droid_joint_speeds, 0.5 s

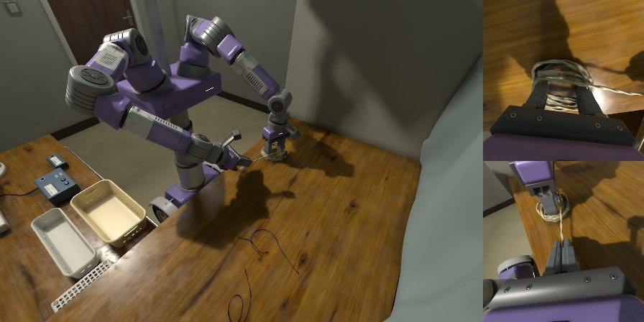R joints 51 73 44 93 -20 24 92, 520 -111 44, 27 74 -61, 94 -35 0, 6. L joints -37 90 -56 67 53 52 145, 552 30 12, 0 0 -100, -38 -93 0, 52. Torso joints 344. Camera 867 -599 579, -45 59 -66, 80 61 0

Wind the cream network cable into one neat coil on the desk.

[-0.05, 0.01, -0.01, -0.01, 0.01, -0.03, 0.02, 1.00, 0.00, 0.00, 0.00, 0.00, 0.00, 0.00, 0.01, 0.55, 0.000]
